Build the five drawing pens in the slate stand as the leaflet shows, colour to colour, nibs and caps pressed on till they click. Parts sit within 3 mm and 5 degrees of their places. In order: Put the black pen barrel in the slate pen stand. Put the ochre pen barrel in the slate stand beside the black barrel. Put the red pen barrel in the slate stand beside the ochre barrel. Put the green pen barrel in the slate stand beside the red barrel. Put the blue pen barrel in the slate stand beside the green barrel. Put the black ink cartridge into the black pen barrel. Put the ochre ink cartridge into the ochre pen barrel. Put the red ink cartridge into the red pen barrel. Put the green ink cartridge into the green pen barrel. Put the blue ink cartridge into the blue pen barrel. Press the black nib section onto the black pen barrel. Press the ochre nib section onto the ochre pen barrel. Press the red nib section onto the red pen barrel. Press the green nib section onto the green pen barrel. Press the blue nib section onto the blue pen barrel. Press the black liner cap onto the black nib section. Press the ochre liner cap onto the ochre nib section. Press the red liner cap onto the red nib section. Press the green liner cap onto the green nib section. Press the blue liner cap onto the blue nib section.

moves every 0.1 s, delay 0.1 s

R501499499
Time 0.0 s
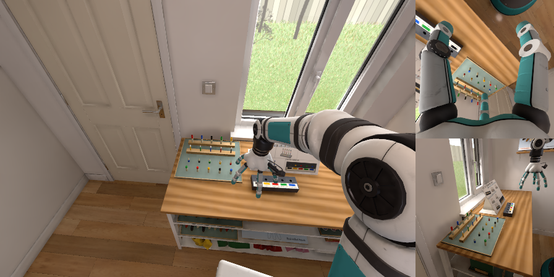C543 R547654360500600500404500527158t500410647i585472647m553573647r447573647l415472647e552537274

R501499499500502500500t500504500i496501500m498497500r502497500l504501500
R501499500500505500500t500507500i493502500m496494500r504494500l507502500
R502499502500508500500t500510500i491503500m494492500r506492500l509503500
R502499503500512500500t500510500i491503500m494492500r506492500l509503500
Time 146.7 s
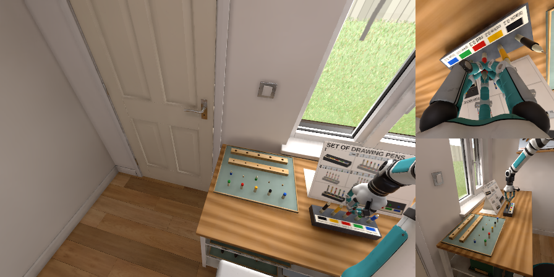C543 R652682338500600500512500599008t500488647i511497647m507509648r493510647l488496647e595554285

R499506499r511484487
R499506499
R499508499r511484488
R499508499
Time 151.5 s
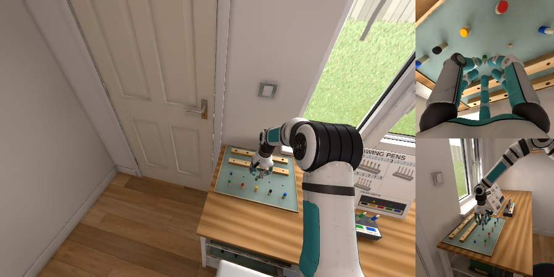C543 R566692392500600500512500599028t500478646i521493647m513518646r487518646l479493647e559565313

R501529499t500504500i495502500m497497500r503497500l505501500
R501530499i495502500m497496500r503496500l505501500
R500522500t500504501i495502500m497496500r503496500l505502500
R500511499t500504501i495502500m497496500r503496500l505502500
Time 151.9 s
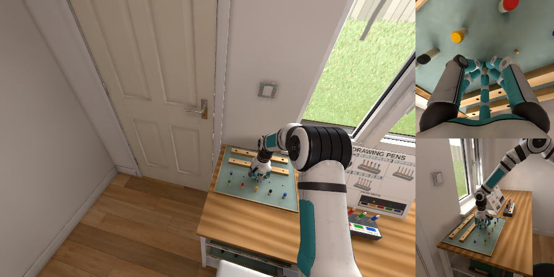C543 R566704392500600500512500599019t500482646i516495647m510514647r490514647l484495647e560571318

Rt500505500i494502500m497496500r503496500l505502500
Rt500506500i494502500m497496500r503496500l506502500
R501499499t500506500i494502500m497496500r503496500l506502500
Rt500504500i499500499m500499500r500499500l501500499
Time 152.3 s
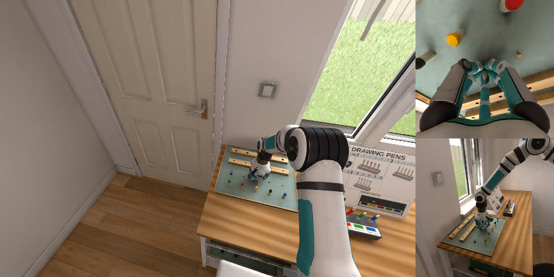C543 R566705392500600500512500599010t500487648i512496649m508511648r492511648l488496649e560572318

Rt500503497i492502495m496495496r503495496l507502495
Rt500506495i488504492m493490493r506491493l512504492
Rt500509494i485505491m492488491r508488492l515505491
R500497499t500508495i487505492m493490493r507490493l513504492
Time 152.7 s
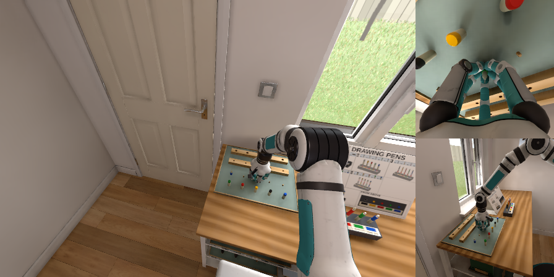C543 R566705392500600500512500599008t500488646i511497647m507510647r493510646l489496647e560572318

R501490499t500507496i488504493r506491494l512504493
R502480498t500506497m494492495r506492495l511504494
R505469496i489504494
R510462493m495492495r505493495l510504494
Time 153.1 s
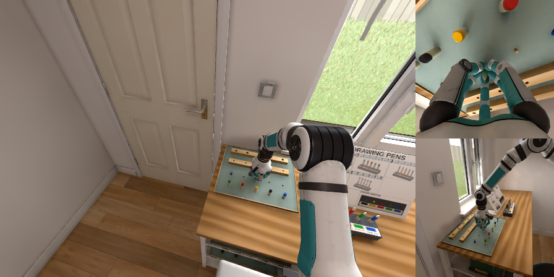C543 R567697391500600500512500599008t500488646i511497647m507510647r493510647l489496647e560567314

R521461487i490503494
R531463482t500505497m495493495
R537469477r505493496
R540475475
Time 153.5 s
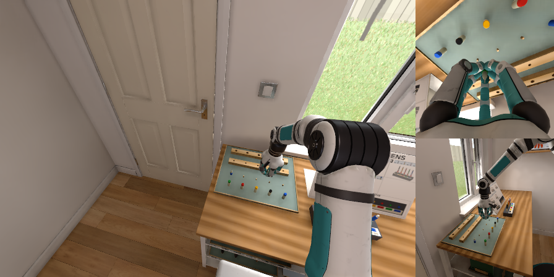C543 R576683386500600501512499599009t500488646i511496647m507510647r493510646l489496647e563559307

R542480474
R544484474i491504495l509503495
R545487473
R545489472
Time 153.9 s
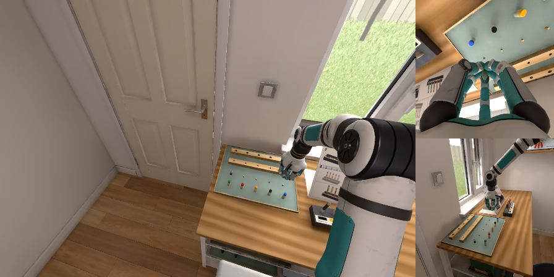C543 R598675374500600500512500599009t500488646i511497647m507510647r493510647l489496647e571551296

R545491473
R545492473
R545494472
R546495472
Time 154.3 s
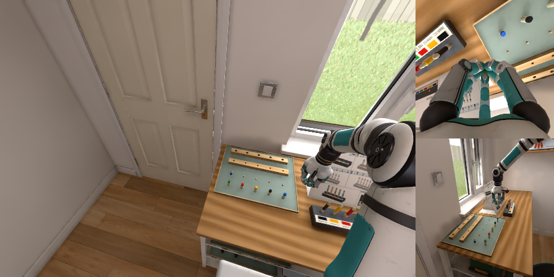C543 R618672362500600500512500599009t500488646i511497647m507510647r493510647l489496647e578549289

R546496472
R545496473
R545497473
R545498473
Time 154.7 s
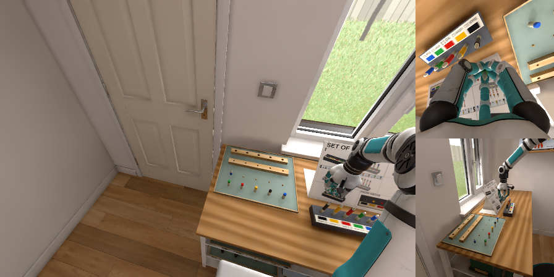C543 R635670352500600500512500599009t500488646i511497647m507510647r493510647l489496647e584549286

R545499472
R544499473
R539499476
R532499480
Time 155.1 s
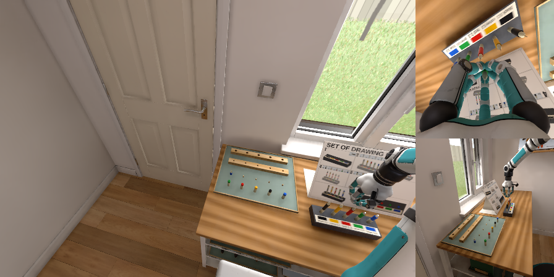C543 R657670340499600500512500599009t500488646i511497647m507510647r493510647l489496647e594552282

R523499485
R515499490
R507499495
hold
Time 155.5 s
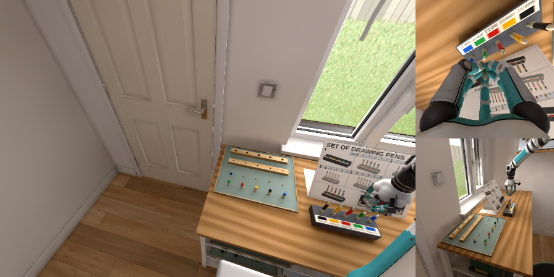C543 R664670335500600500512500599009t500488646i511497647m507510647r493510647l489496647e597553281

hold
hold
hold
hold
R498499500
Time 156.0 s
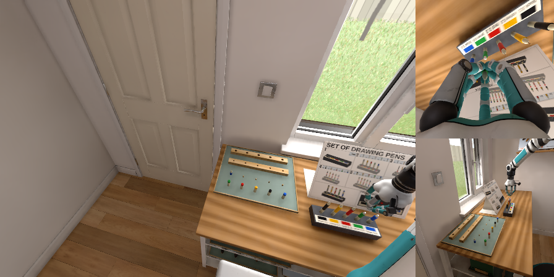C543 R665670335500600500512500599009t500488646i511497647m507510647r493510647l489496647e597553281

hold
R498499499
hold
hold
R500508499
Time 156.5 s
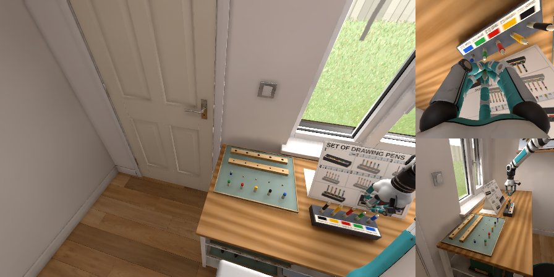C543 R664670335500600500512500599009t500488646i511497647m507510647r493510647l489496647e597553281

R500517499
R500520499
R500517499
R499513499
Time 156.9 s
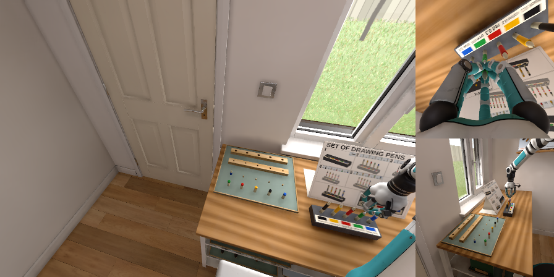C543 R664677335500600500512500599009t500488646i511497647m507510647r493510647l489496647e600556283

R499509499
hold
Rt500504498i490502495r505492495l509504495
hold
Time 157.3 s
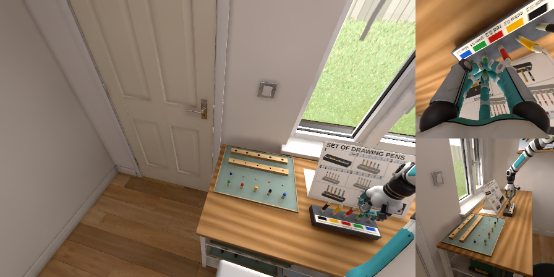C543 R664681335500600500512500599009t500488646i511497647m507510647r493510647l489496647e601557283

hold
R499503500t500506497i488504493m494492495r506491494l511505494
R499506500t500510494i483506489m490487491r509486490l517507489
R500507499t500512493i480507487m489485489r511484488l519507487
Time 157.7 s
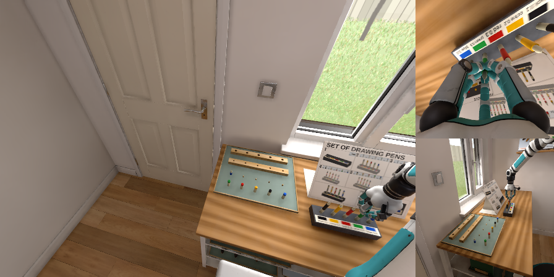C543 R664682335500600500512500599008t500488646i511496647m507510647r493510646l489497647e601558284

R500506499l519507487
R499507499r510484488
R499509499
R499509499i481507487
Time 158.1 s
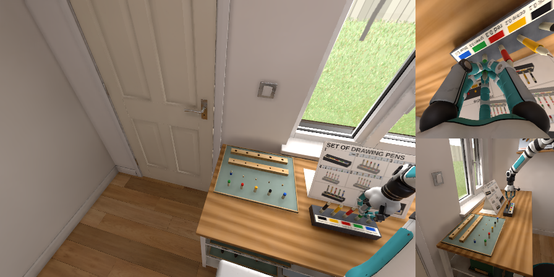C543 R665684336500600500512500599007t500489646i510496647m507510646r494510646l489497647e602559285

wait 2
R498506498t500506497i490504494m495492495r505492495l510503494
R498505498t500499500i500500501m500499500r500499500l501500500
R499504498i501500500m500501500r500501500l499500500
R499502498m500501500
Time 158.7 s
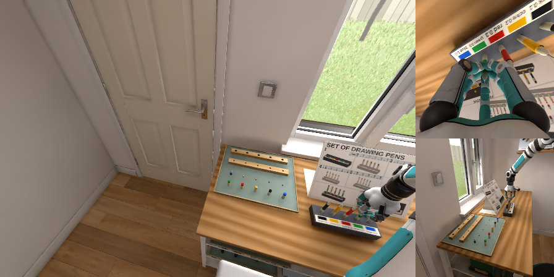C543 R665683336500600500512500599009t500487646i511496648m507510647r493510646l489496647e602559285

R499501499t500500499i500500499r500501499l499500499
R499498499t500499499i501500499m500501499r499500499
R499490498t500495499i505498499m503504499r497503499l495498499
R498481499t500490500i511497499m506507499r494507500l490497499
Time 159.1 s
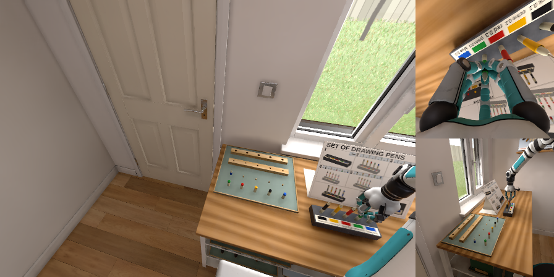C543 R664682335500600500512500599014t500485645i513495647m508512646r492512646l486496646e601558284

R496471501t500492501i509497500m505506500l492497500
R491467503t500496501i505499500r497504501
R476476511t500500501m501501501r499501501l499500501
R460488520
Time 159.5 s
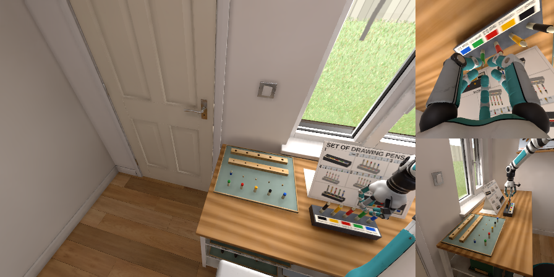C543 R659671338500600500512500599029t500478646i521493646m513518646r487518646l479493646e595552282

R452496524
R451499523
R452499523
R453499523
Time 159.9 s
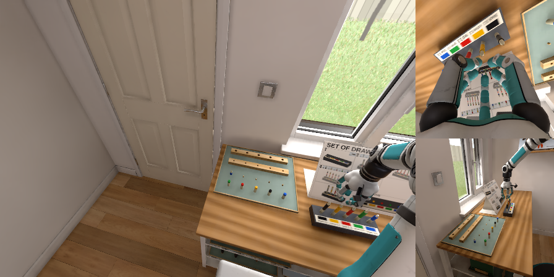C543 R638670348500600500512500599028t500478647i521493646m513518647r487518647l479493647e585548284

R453500523
R452501523
R453500523
R453500523
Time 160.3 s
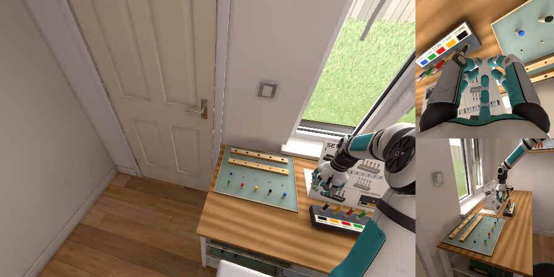C543 R620670357501600500512500599028t500478647i521493646m513518647r487518647l479493647e579547286

R453501523
R453502523
R453502523
R454502523
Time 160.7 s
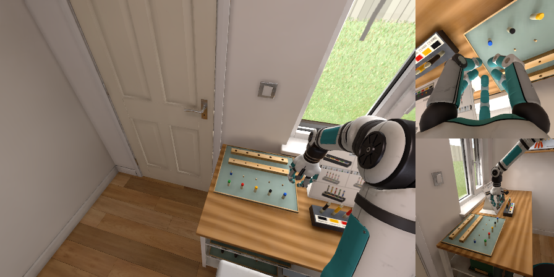C543 R596671369501600500512500599028t500478647i521493646m513518647r487518647l479493647e569548292

R454503522
R454504523
R453504523
R453505522
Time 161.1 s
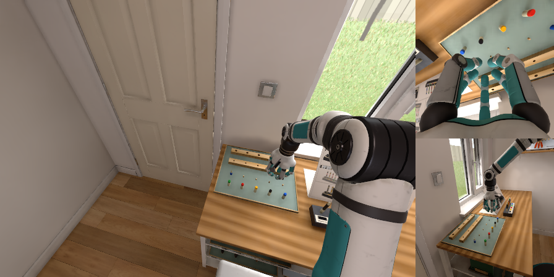C543 R575673379501600500512500599028t500478647i521493646m513518647r487518647l479493647e562551298

R454506522
R455507522
R455509523
R455511522
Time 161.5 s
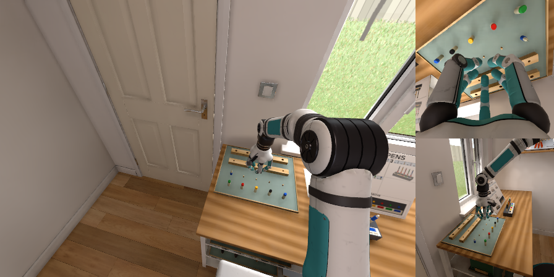C543 R554677390501600500512500599028t500478647i521493646m513518647r487518647l479493647e554556305

R456514521
R458517521
R465521517
R474524512
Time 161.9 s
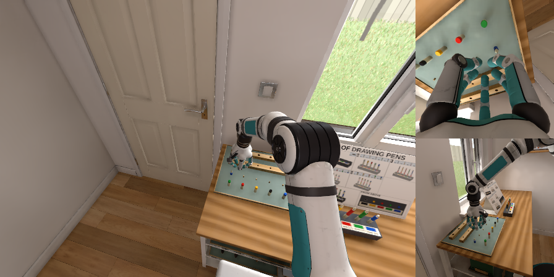C543 R536685398501600499512501599028t500478647i521493646m513518647r487518647l479493647e546566314

R485521507
R494516503
R499508500
R500501499
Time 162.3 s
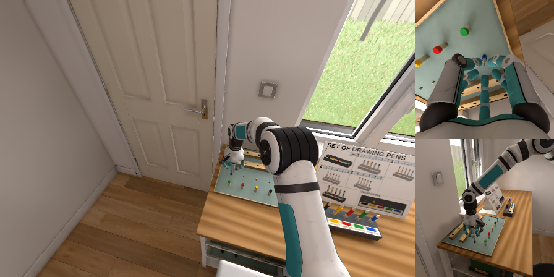C543 R532692401500600500512500599028t500478647i521493646m513518647r487518647l479493647e544571317

hold
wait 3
R502499499
hold
R502499498
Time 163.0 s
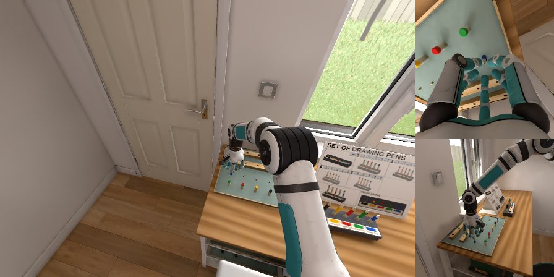C543 R532692401500600500512500599028t500478647i521493646m513518647r487518647l479493647e544572317

hold
hold
hold
R500514499t500504500i497501500m498497500r502497500l504501500
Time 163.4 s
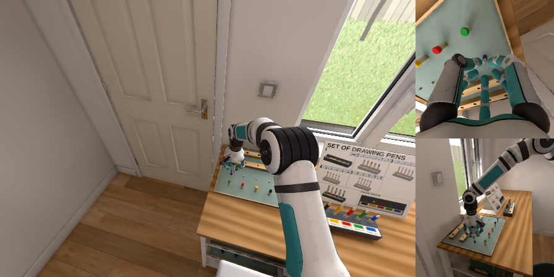C543 R532692401500600500512500599028t500478647i521493646m513518647r487518647l479493647e544571317

R500529499t500505500i496501500m497496500r503496500l505501500
R500530499t500506500i496501500m497496500r503496500l505502500
R500521499t500506500i496501500m497496500r503495500l505502500
R501511499t500505500i496501500m497496500r503495500l505502500
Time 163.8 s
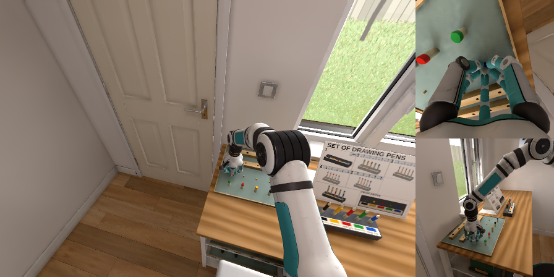C543 R532704401500600500512500599017t500485647i517495646m510514647r490514647l484495647e543578321

R501503499t500506500i496501500m497495500r503495500l506502500
Rt500506500i495501500m497495500r504495500l506502500
Rt500500499i495502500m498497499r501499499l502500499
Ri495502500m499499499
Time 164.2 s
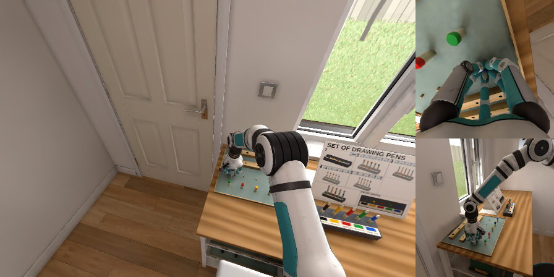C543 R532705401500600500512500599010t500488648i513496647m508511648r492511648l488496648e543579322

hold
Rt500507498i496501497m496494497r505493497l508503497
Rt500511496i492503494m493490494r508489494l513505494
R501497498t500509497i493502495m494491495r507490495l512504495
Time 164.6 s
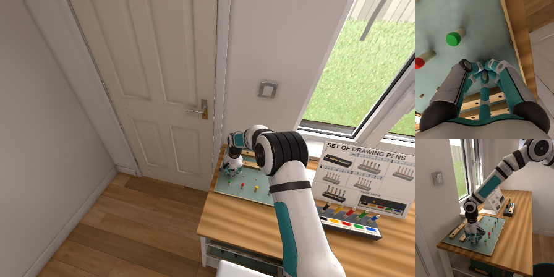C543 R532705401500600500512500599008t500489647i511496647m508510647r493510648l489496648e543579322

R500490499t500506497i495502497m495493496r505493496l508503496
R501480499i494501497
R505469496m494493495
R511461493t500507497i493502496m493493495r505492495l508504495
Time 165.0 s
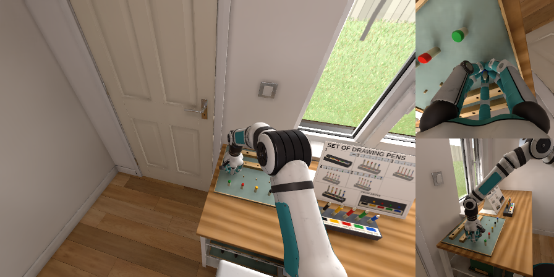C543 R532699400500600500512500599008t500489648i512496647m508510648r493510648l489496648e543576320

R522460489
R531464484
R538469481t500507496m494492495
R542474479i492502495m493491494r506491494l509504494
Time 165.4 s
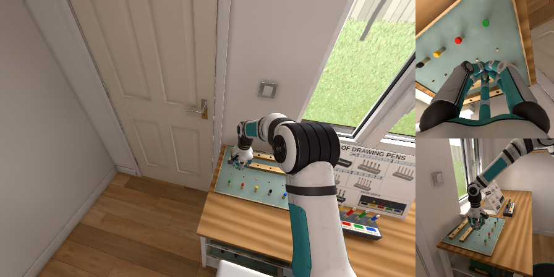C543 R543683395500600501512499599008t500489648i512496647m508510648r493510648l489496648e548564312

R544480477
R545484477
R546487477l509505495
R547489477
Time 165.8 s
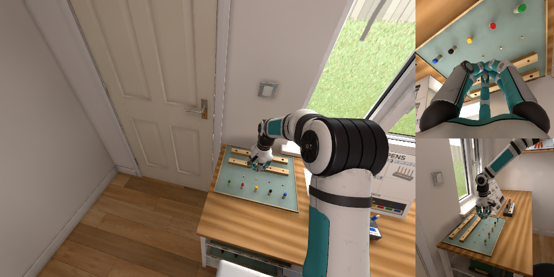C543 R565675385500600500512500599008t500489648i512496646m508510648r493510648l489496647e558553301

R547491476
R547492476
R547493476
R548494476
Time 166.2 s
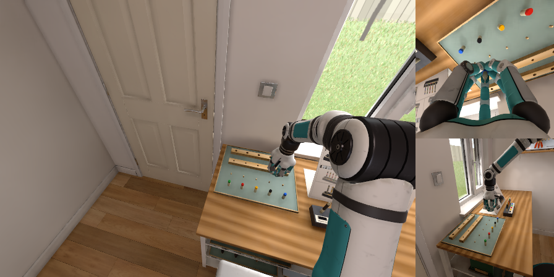C543 R585671375500600500512500599008t500489648i512496646m508510648r493510648l489497648e566549295

R548496476
R547497476
R547497476
R547497476
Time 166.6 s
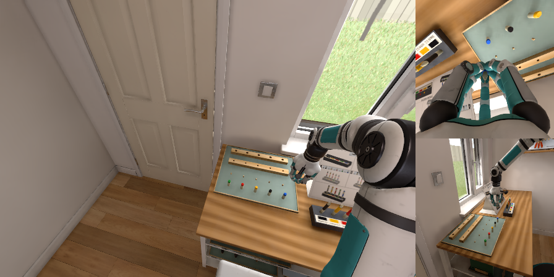C543 R606670365500600500512500599008t500489648i512496646m508510648r493510648l489497648e573547290

R547498476
R548499476
R548499476
R547499476
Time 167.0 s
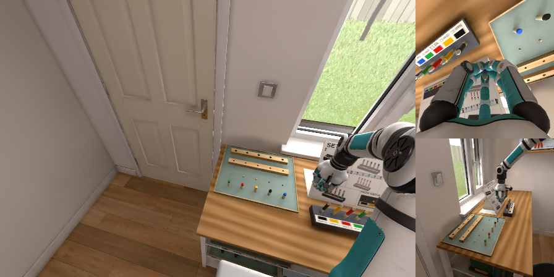C543 R625670357499600500512500599008t500489648i512496646m508510648r493510648l489497648e579548287

R546500476
R547499476
R547499476
R547499476
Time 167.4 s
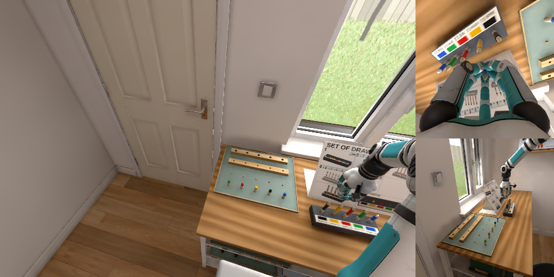C543 R648670346499600500512500599008t500489648i512496646m508510648r493510648l489497648e590551284

R547499476
R545500477
R540499480
R534499483
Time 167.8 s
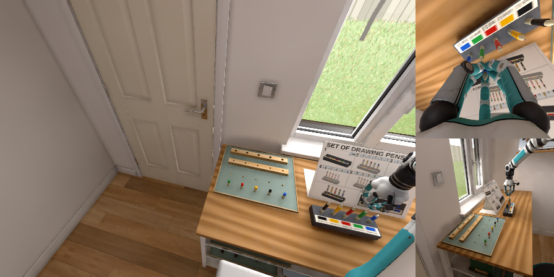C543 R666670337499600500512500599008t500489648i512496646m508510648r493510648l489497648e598554282

R524499487
R515499491
R506499496
R501499498
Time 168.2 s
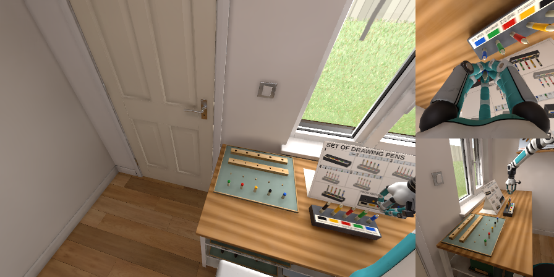C543 R676670333500600500512500599008t500489648i512496646m508510648r493510648l489497648e603558281

Ri493501496m492492494r505490494l508506495
hold
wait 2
R498499500
R497499500
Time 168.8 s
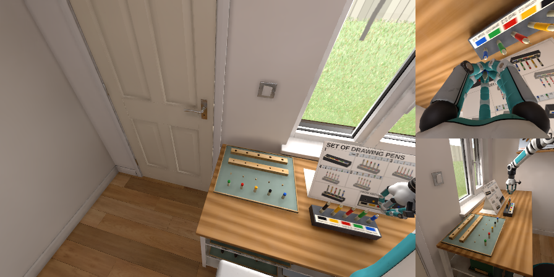C543 R676670333500600500512500599008t500489648i512496646m508510648r493510648l489497648e603558281

hold
hold
hold
R500508499
R500517499
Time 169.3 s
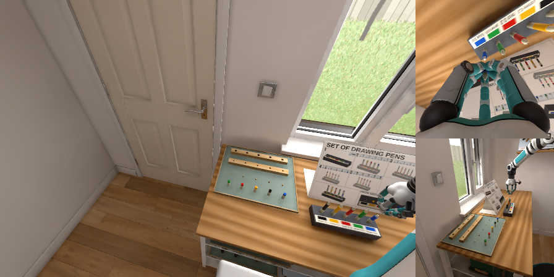C543 R676670333500600500512500599008t500489648i512496646m508510648r493510648l489497648e603558281

R500519499
R500516499
R499513499
R499510500
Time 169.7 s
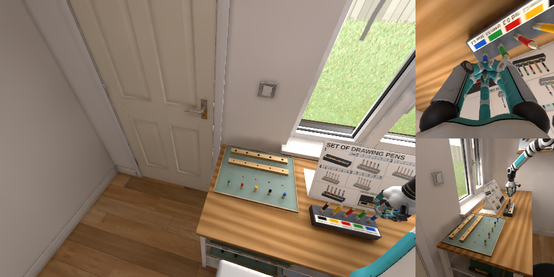C543 R676678333500600500512500599008t500489648i512496646m508510648r493510648l489497648e606561282

R499504500r506491494l509505494
hold
hold
R499503499t500510494i489503494m489487490r508487491l513506492
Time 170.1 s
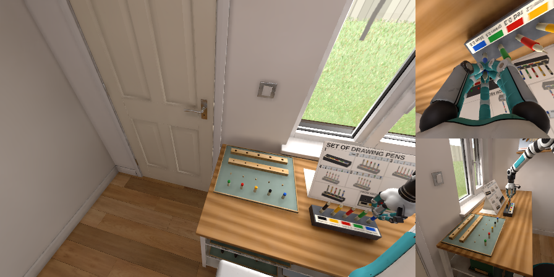C543 R676681333500600500512500599008t500489648i512496646m508510648r493510648l489497647e607562283

R499506499t500514492i484505490m486482486r511482487l519507488
R499507499i483505490r512482487
R499506499l518508488
R499507499
